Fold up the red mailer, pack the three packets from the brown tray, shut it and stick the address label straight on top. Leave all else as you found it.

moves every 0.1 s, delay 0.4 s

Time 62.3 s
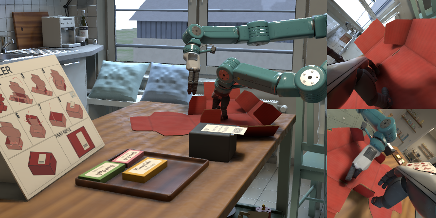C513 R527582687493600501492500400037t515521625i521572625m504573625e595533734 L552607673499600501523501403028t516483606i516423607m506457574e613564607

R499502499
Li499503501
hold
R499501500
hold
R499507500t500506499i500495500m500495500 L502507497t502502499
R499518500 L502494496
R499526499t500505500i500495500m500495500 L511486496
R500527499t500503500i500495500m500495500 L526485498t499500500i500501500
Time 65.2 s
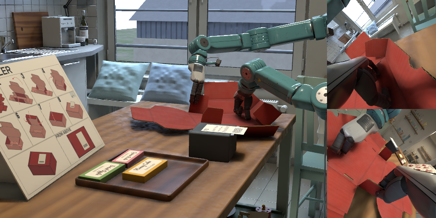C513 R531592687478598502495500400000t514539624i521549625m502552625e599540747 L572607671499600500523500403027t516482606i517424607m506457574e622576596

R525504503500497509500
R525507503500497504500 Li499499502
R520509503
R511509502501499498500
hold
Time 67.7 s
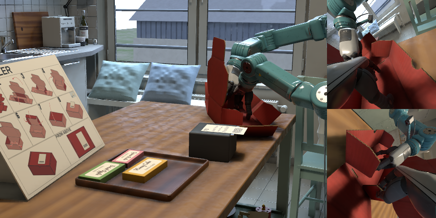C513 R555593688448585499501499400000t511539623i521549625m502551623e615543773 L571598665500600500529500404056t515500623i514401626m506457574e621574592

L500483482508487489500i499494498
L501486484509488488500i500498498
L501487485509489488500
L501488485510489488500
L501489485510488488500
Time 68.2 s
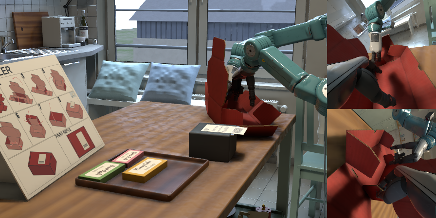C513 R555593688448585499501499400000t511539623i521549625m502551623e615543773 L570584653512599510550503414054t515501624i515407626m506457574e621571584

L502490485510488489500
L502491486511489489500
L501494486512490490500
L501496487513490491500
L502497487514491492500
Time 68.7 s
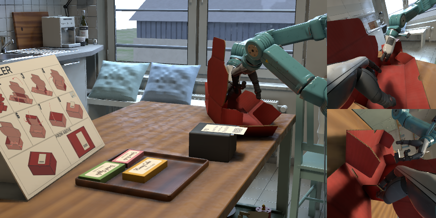C513 R555593688448585499501499400000t511539623i521549625m502551623e615543773 L571577645528591532568504427054t515501624i515406626m506457574e624572579

L501499488515491492500
L501502488516492493500
L501504489517492495500
L501506490517492496500
L502507491517493496500
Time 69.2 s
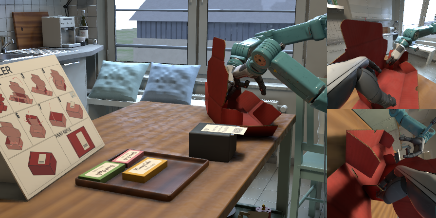C513 R555593688448585499501499400000t511539623i521549625m502551623e615543773 L572574639534574558581508442054t515501624i515406626m506457574e632578575

L502508491517493496500
L501508492518493497500
L501509492518493497500
L501509492517494497500
L501508493516494497500
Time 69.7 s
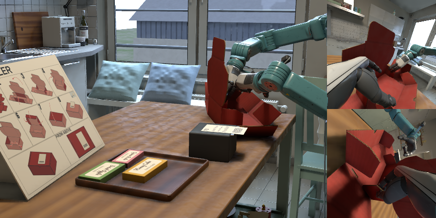C513 R555593688448585499501499400000t511539623i521549625m502551623e615543773 L573575635530549582589516458054t515501624i515406626m506457574e644586576

L501505496510496498500
hold
hold
L499501500500500500500
hold
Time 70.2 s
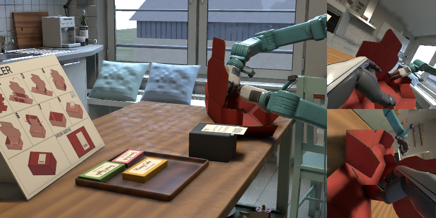C513 R555593688448585499501499400000t511539623i521549625m502551623e615543773 L573578632522523595594521473054t515501624i515406626m506457574e654592582

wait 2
Lt500501500i501498500m500500504
Lt500505500i502494500m499498520
L500500500t500509499i504491499m498477541
Lt500509499i505491499m498445544
Lt500506499m499447527
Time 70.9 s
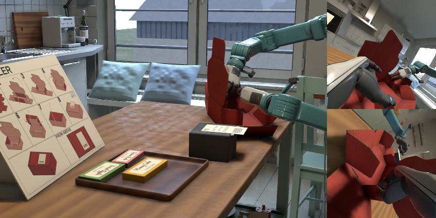C513 R555593688448585499501499400000t511539623i521549625m502551623e615543773 L573578631522523595594521473055t515501624i516406626m506457575e654592582

Lm500466508
Lm500483500
hold
L499502500
L500510500
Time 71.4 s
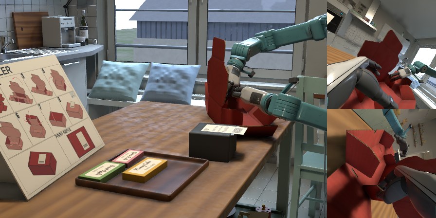C513 R555593688448585499501499400000t511539623i521549625m502551623e615543773 L573578631522523595594521473096t515512623i521394624m504403626e654592582

L500519500
L500523499500500499500
L499522499500500497500
L499517500499500495500
L500512500498500493500
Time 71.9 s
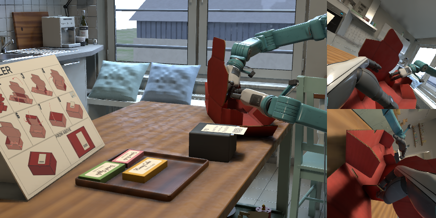C513 R555593688448585499501499400000t511539623i521549625m502551623e615543773 L573582631522523595594521473096t515512623i521394624m504394626e655593583

L500507500
L500505500499499497500
L499504500m497501500
hold
Rt506529487i498481490m503491496
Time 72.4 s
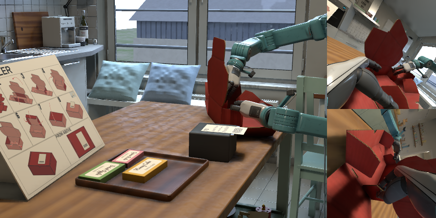C513 R555593688448585499501499400000t511539623i521549625m502551623e615543773 L574589631523522595595515473096t515512623i521394624m507393625e655593583

R502509502t502510497i499493497m501497499 Lm496501500
R502507502t500499500i500501500m499500500 Lm495501500
R502504501t501499500i500501500m499501500 Lm495502500
R500500501t502498500i500501500m500501500 Lm494502500
R499489501i500502499m500502499
R499480500500501499500t501495500i500507500m500506500 Lm493501500
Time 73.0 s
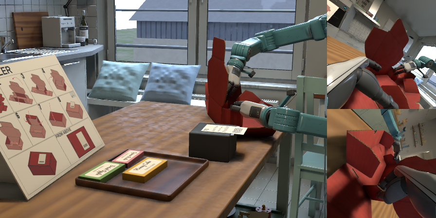C513 R555594688449586499501500400000t510538623i521551625m501552624e615543773 L573589631523522595595515474096t515512623i521394624m508393625e656593583

R498478500500501493500t502490500i500514500m500513500 Lm493501500
R498480500500501486500t503485501i500518501m501516501 Lm493501501
R498481500500501482500t503489501m502513501 Lm493501501
R499482500500502481500m502507501
R504482501500503481500 Lm493501500
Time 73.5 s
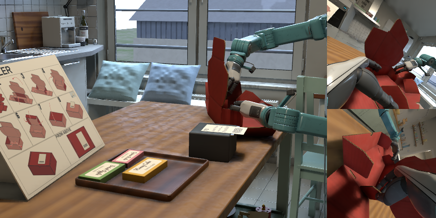C513 R556588689453588500500500400013t512531623i521559625m501560624e614540773 L573589631523523595595515474096t515512623i521394624m506394625e656593583

R512483502500503481500m501501500
R527485504500504484500e503489506
R541489504500504488500e510490516 Lm493501500
R543497505500500494500
R536504505500495498500t500501500
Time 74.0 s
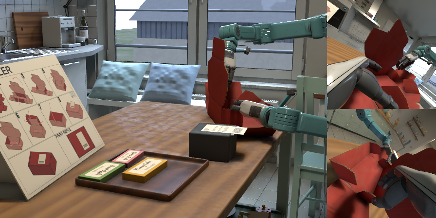C513 R559578689485599500496500400037t515520624i521572626m503573625e609535769 L573589631523523595595516474096t515512623i521394624m505394625e656593583

R520505503500495500500 Lm493502500
hold
R500501499
hold
R499502500t500503500i500496500m500498500
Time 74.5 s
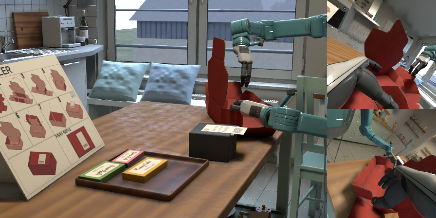C513 R578576691495600500498500400037t515521624i521572626m504573625e615533776 L573589631522523595595516474096t515512623i521394624m504393625e656593583

R499508500t500505500i500494500m500495500
R500515500t500505500i500494500
R500519500t500504500i500493500m500495500
R500520499t500504500i500493500m500495500
R500520499t500504500i500493499m500495500
R500518499t500504500i500493499m500495500
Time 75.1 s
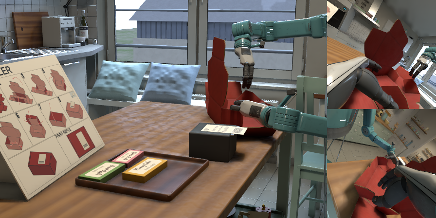C513 R578579691495600500498500400027t515525624i521567626m504569625e615534776 L573589631522523595595516474096t515512623i521394624m504394625e656593583

R500511500t500504500i500494500m500495500 Lm494501500
R499504500t500504500m500495500
Rt500505500i500495500m500495500
Rt500505500i500495500m500495500
Rt500505500m500495500
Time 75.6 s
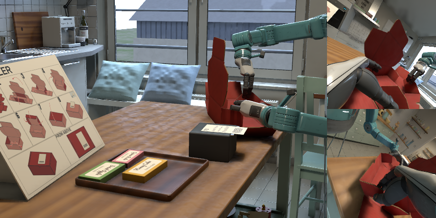C513 R579588691495600500498500400013t515531624i521556625m504561625e615538776 L573589631522523595595516474096t515512623i521394624m504394625e656593583

Rt500505500m500495500
Rt500507498i500493498m500498499
R498501500t502522490i498483492m501494496
R492503498500499497500t504535481i497474486m501490493
R485505497500498495500t505538478i495472484m501489494
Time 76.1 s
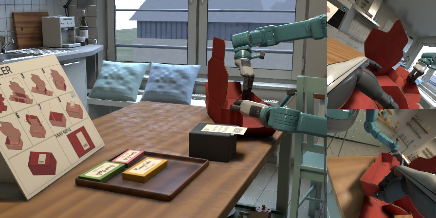C513 R579588691495600500498500400001t515537625i521552626m504553625e615538776 L573589631522523595595516474096t515512623i521394624m504394625e656593583

R482508497500498494500
R482511498500499494500
R483514499501500495500m500488493
R484516500501500495500
R485517500501500495500e492504485
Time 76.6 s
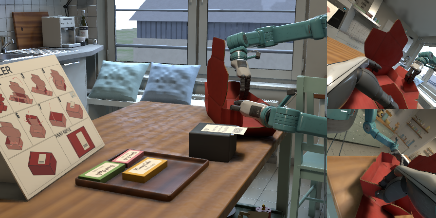C513 R574590690501600500500500400000t515540624i521550625m505553625e612540772 L573589631522523595595516474096t515512623i521394624m504393625e656593583

R487517500501500495500
R492513500 L500506503499494496500
R496509501 L501506507500488496500m495502500e521510512
L501506508500485497500
L500506508500485497500
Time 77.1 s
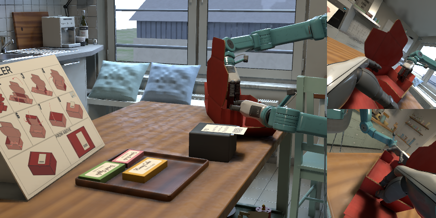C513 R567595689512599500500500400000t514539623i521550625m501552625e608542764 L573589631522523595595516474096t515512623i521394624m504393625e656593583

L499506508500485496500e525505508
L499506508501486496500e523503502
R498506501500500500500 L500506504501491497500e515501499
hold
L499505500m494503501
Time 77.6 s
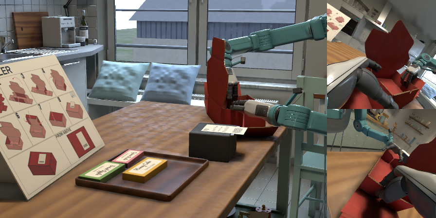C513 R567596689512599500500500400000t514539623i521550625m501553625e607542763 L573589635499523597599515497096t515512623i521394624m504393625e667597589

R499506501501500501500 Lt501500500
hold
Rt506528486i497478489m503490494 Lt501499500
R498505501t502510496i499492497m501497498
R498504501t500499500i500501500m500501500
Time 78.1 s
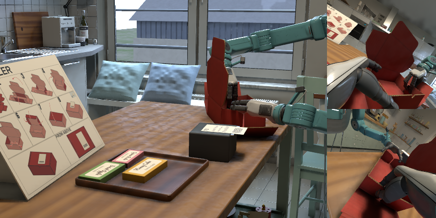C513 R567596689513599500500500400000t514539623i521550625m501552625e607542763 L573589636492522597599516505096t515513623i521394624m504393625e671597589

Lm495504501
R499502501t500499500i500502500m499502500
Rt500499500i500502500m499503500
R500497500t500495500i500507500m500506500 Lt499500500
R499490500t500488500i500516499m500511500
R499481500t501485500i500518499m502514500 Lt499498501
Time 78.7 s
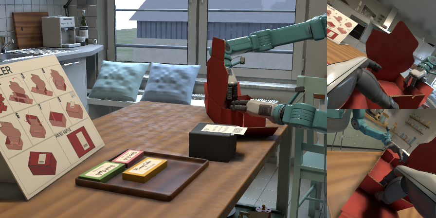C513 R566596690513599500500500400001t514537624i521552626m501554625e607543763 L573589636492522597599516505096t516512623i521394624m504394626e671597589

R498472501498501502500t501483501i500518500m502516501 Lm495503500
R498465502495502504500t500485501i500515501m502516501 Lt500496501
R496460506492502505500t500492500i500509500m502510500e507487516 Lt500495501
R492458511489502504500e509488517 Lt500495501
R489460519487501502500e511492517 Lt500496501
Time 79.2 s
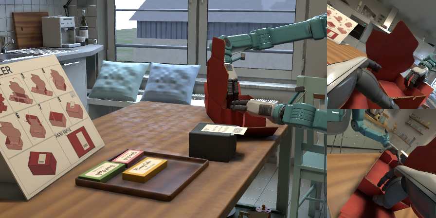C513 R566589690511599499500499400035t515521624i521572625m502571625e607540765 L573589636492522597599516505096t515516622i521394624m504394626e671597589

R487464527486501500500m500501500
R488476537486501499500 Lt499497500
R490488545487501500500 Lt499496501
R491498549488500500500 Lt500496501
R492501550489500500500 Lt500495501m494502500
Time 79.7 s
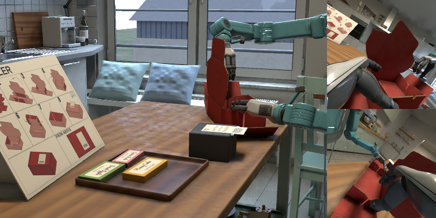C513 R562568697505598479497479402052t515513624i522580625m504581625e613535773 L573589636492522597599516505096t516512622i521394624m504394625e671597589

R492503550489500499500e511503510
R493506547490501499500 Lt499496500
R494520530493501500500
R497536511495500500500 Lm495503501
R498543501496499500500 Lm495503501
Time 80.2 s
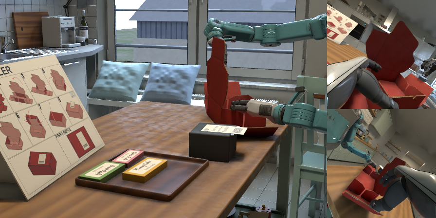C513 R558564722504591458497458409053t515513624i522581625m504581625e621538781 L573589637492522597599516505096t516510623i521394624m504394625e671597589

R499544500496499500500 Lt500499501
R499544500496500501500
R499541500496500501500
R499526500e496509491
R499510499499500500500
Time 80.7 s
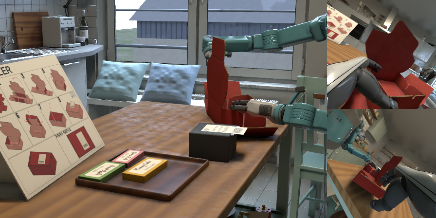C513 R557581729504585448497448415053t515513624i522581625m504581625e621546779 L573589637491522597599516505096t515510622i521394624m504393625e671597589

Lt500496501
Lm495503501
R499500500 Lt500497500
hold
hold
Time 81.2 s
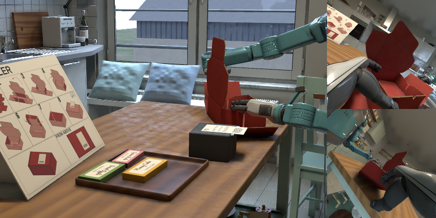C513 R557592729503583444497444417053t515513624i522581625m504581625e620551775 L573589636492522597599516505096t516510623i521394624m504393625e671597589

Lt499497501
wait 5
Lm495504500
hold
hold
Lt500497500
hold
Lt500497501
Lm496502500
hold
hold
Lm495502501
hold
Lt500498500
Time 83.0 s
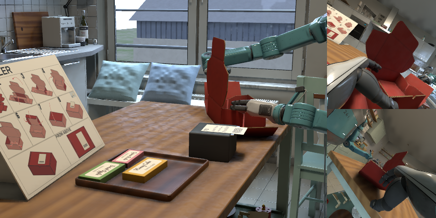C513 R557592729503583444497444417053t515513624i522581625m504581625e620551775 L573589636492522597599515505096t516510623i521394624m504393625e671597589

hold
hold
Lt499497501
hold
hold
hold
hold
Lt499497500
hold
Lm494504501
hold
Lt500498500
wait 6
